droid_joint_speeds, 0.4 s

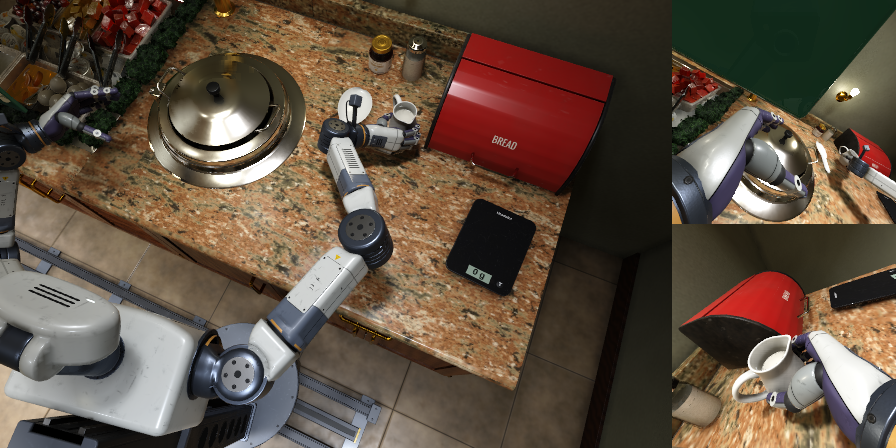R joints 92 32 -112 64 -147 83 -2, 773 -415 75, 82 -30 -49, -34 -94 0, 64, tips 15 9 125, 21 86 126, 3 90 125, -13 85 122, -28 84 109. L joints 27 53 4 120 -99 58 -112, 536 238 263, 23 -92 -32, -97 -22 -8, 96, tips 15 12 123, 21 -106 124, 4 -106 125, -13 -107 122, -28 -104 102. Torso joints 653. Base. Camera 98 -419 1077, 33 11 -94, 22 -97 -4

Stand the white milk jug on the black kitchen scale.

[0.02, 0.03, 0.00, 0.05, 0.00, 0.03, 0.00, 0.49, 0.000, 0.000, 0.000, 0.000, 0.000, 0.000, 0.000, 0.000, 0.000, 0.000, 0.000, 0.000, 0.000, 0.000, 0.000, -0.01, 0.00, 0.01, 0.01, 0.00, 0.00, 0.00, 0.00, 0.000, 0.000, 0.000, 0.000, 0.000, 0.000, 0.000, 0.000, 0.000, 0.000, 0.000, 0.000, 0.000, 0.000, 0.000, 0.000, 0.000, 0.000, 0.000]
